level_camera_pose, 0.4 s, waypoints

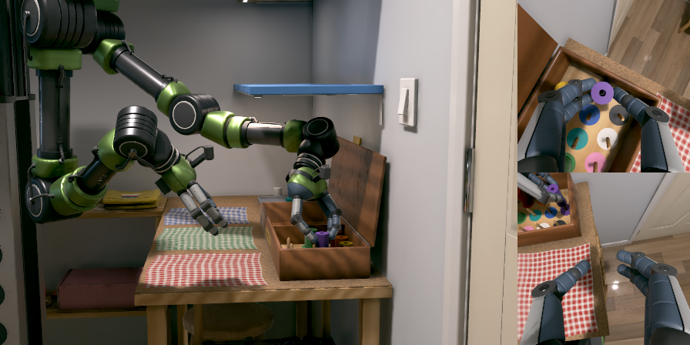R -82 265 1224, 61 79 0, 0 1 -100, 38, tips 0 -29 146, 12 27 146, -12 27 147. L 129 324 1342, 23 87 -44, -89 0 -45, 21, tips 0 19 145, 12 -19 146, -12 -19 146. Base. Camera 410, 0 14 99, 100 1 0
R480566556561579500500501400038t500500500i500500500m500500500 L532581586523587456411500455021t500500500i500500500m500500500 B500500500

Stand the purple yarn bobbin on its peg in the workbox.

Ri500501500 L532584586523587456411500455007t500489496i500509497m500509497
